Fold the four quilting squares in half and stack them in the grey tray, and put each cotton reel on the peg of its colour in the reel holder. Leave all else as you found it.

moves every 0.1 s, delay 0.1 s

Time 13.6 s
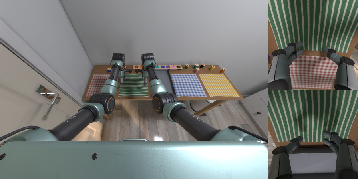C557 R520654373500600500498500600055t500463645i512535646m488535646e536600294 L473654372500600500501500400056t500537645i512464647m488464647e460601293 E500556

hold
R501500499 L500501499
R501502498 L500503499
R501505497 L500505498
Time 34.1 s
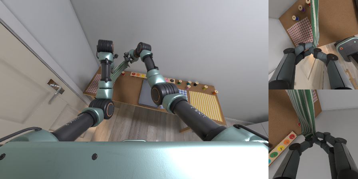C557 R484624407450571549446430547000t500502644i512514643m488509647e534589301 L452624371483596521572527436000t500497641i512490646m488488644e460606289 E500556

B497428542
B497428542
L500500499500499500500 B496427542
Lt500485491 B496428542
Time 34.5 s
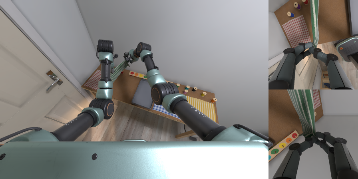C557 R484624407450571549447430547000t500502644i512514643m488509648e533589301 L452624371483596521572527436000t500496641i512490646m488488644e459606289 E500556

L500499499 B496428543
B497428542
B497431540
Lt500485490 B496433539
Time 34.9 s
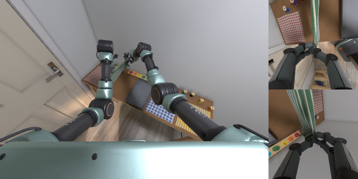C557 R484624407450571549447430547000t500502644i512514643m488509648e533589301 L452624371483596521573527437000t500496641i512490646m488488644e459606289 E500556

B496437537
B497440535
B497444533
B497447531
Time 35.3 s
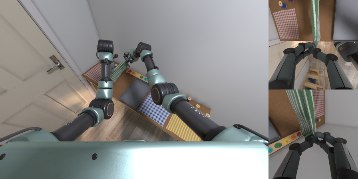C557 R483624407449571549447430547000t500502644i512514643m488509648e533589301 L452624371483596521573527437000t500496641i512490646m488488644e458606289 E500556

B497452528
B497457525
Ri500492497 B497463522
B498468519
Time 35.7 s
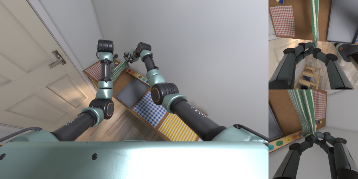C557 R483624407449571549447430547000t500502644i512514643m488509648e532589301 L452624371483596521573527437000t500496641i512490646m488488644e458606289 E500556

B498474515
B498480512
B499486509
B500491505
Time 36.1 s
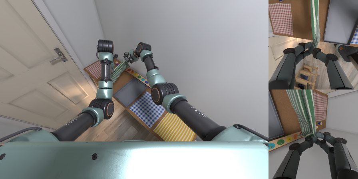C557 R483624407449571549447430547000t500502644i512514643m488509648e533589301 L452624371483596521573527437000t500496641i512490646m488488644e459606289 E500556

hold
hold
hold
hold
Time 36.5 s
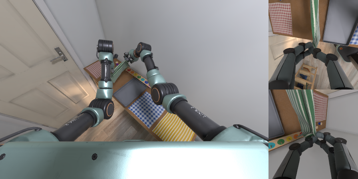C557 R484624407449571549447430547000t500502644i512514643m488509648e533589301 L452624371483596521573527437000t500496641i512490646m488488644e459606289 E500556

hold
hold
hold
hold
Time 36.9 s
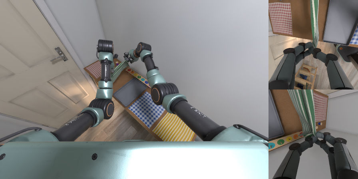C557 R484624407450571549447430547000t500502644i512514643m488509648e533589301 L452624371483596521573527437000t500496641i512490646m488488644e459606289 E500556

hold
hold
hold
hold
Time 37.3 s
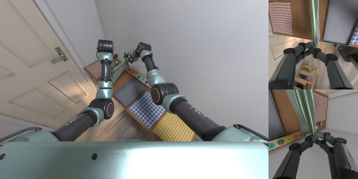C557 R484624407450571549447430547000t500502644i512514643m488509648e533589301 L452624371483596521573527437000t500496641i512490646m488488644e459606289 E500556

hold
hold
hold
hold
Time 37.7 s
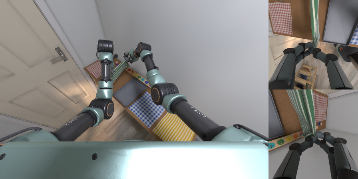C557 R484624407450571549447430547000t500502644i512514643m488509648e533589301 L452624371483596521573527437000t500496641i512490646m488488644e459606289 E500556

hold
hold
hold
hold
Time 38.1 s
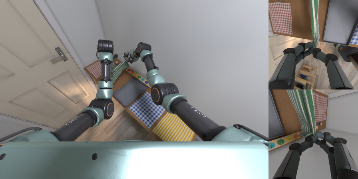C557 R484624407450571549447430547000t500502644i512514643m488509648e533589301 L452624371483596521573527437000t500496641i512490646m488488644e459606289 E500556

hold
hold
R500502498e501501502 L500502499e499502502
R500509498e501508502 L500509499e499509502
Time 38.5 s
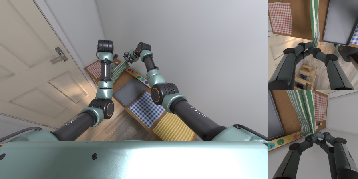C557 R484624407450571549447430547000t500502644i512514643m488509648e533589301 L452624371483596521573527437000t500496641i512490646m488488644e459606289 E500556

R501517498e501515502 L500517499e499517501
R501523499e501518502 L500523499m500512495e499521500
R500525499e501518502 L500525499e499522499
R500522498e501518502 L501523498e499521500
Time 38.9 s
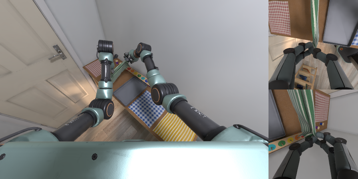C557 R484625407450571549447430547000t500502644i512514643m488509648e533589301 L452625371483596521573527437000t500496641i512490646m488488644e459606289 E500556

R501519497e501518502 L501519498i500518492e499519501
R501518497e501518502 L500518498e499519502
R500518498e501517502 L500518499e499519502
R500514499e501516503 L500514499e499517503
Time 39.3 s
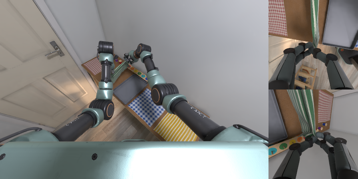C557 R484625407450571549447430547000t500502644i512514643m488509648e533589301 L452626371483596521573527437000t500495641i512490646m488488645e459607288 E500556

R500506499e500510503 L500507499t500487492e499511504
hold
Li500517492
hold
